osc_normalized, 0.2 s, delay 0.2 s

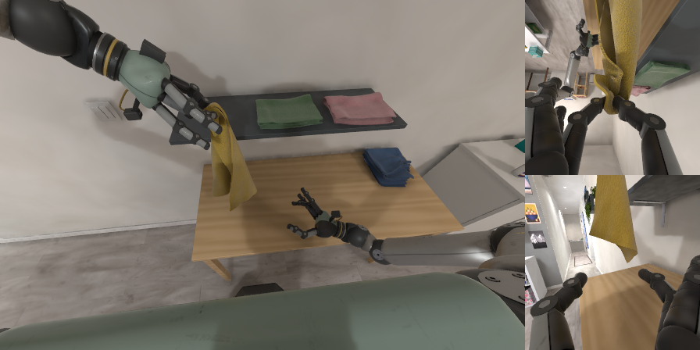R 388 -150 179, 38 92 12, 93 -38 -1, 74, tips 0 -47 145, 23 103 129, 0 45 147, -23 103 129. L 470 69 559, 6 -76 -65, 100 6 3, 0, tips 0 7 144, 23 -78 145, 0 -5 148, -23 -78 145. Base. Head -6 52. Camera 129 -8 766, 61 -6 -79, -10 -99 0

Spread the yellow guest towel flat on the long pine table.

[0.000, 0.000, 0.000, 0.000, 0.000, 0.000, -0.19, 0.000, 0.000, 0.000, 0.000, 0.000, 0.000, 0.000, 0.000, 0.000, 0.000, 0.000, 0.000, 0.000, 0.000, 0.000, 0.000, 0.000, 0.000, 1.00, 0.000, 0.000, 0.000, 0.000, 0.000, 0.000, 0.000, 0.000, 0.000, 0.000, 0.000, 0.000, 0.000, 0.000, 0.000, 0.000, 0.000]
